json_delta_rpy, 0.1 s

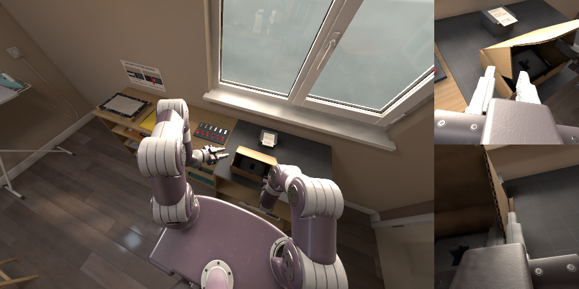R 485 -129 107, 99 -1 -14, -2 -100 -2, 6. L 424 162 214, 69 -58 -44, -65 -76 -2, 33. Base. Head 23 54. Camera 9 30 900, 54 23 -81, 39 -92 0

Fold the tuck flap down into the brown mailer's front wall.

{"right": {"grip": 0.00}, "left": {"position": {"x": 3.2, "y": -3.5, "z": 13.6}, "rotation": {"roll": 2.1, "pitch": 1.8, "yaw": -2.7}, "grip": 0.41}}
